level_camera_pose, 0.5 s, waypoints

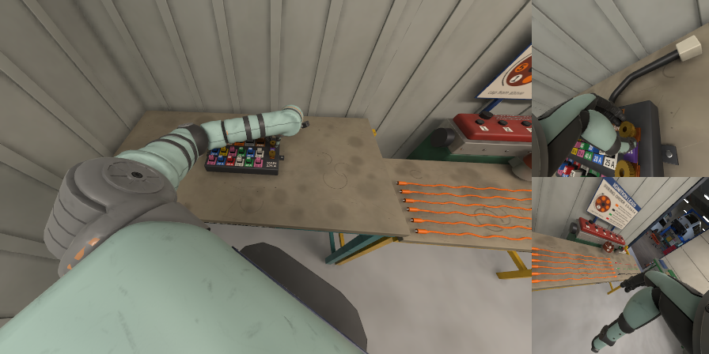R 587 201 -58, 0 100 0, 87 0 50, 81, tips 13 -10 103, 18 89 104, 3 90 105. L 20 524 528, 0 100 0, 57 0 -82, 30, tips 12 -18 105, 18 -61 106, 3 -61 106. Base. Camera 598, -2 83 56, 100 2 0
R647550236500600500587500550081t500500500i500500500m500500500 L505631382500600500557500418030t500500500i500500500m500500500 B500500500

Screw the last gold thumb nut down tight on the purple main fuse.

R646550236500600501587499550081 L505631382500600500557500418021t500494500i500506500m500506500 B500501500
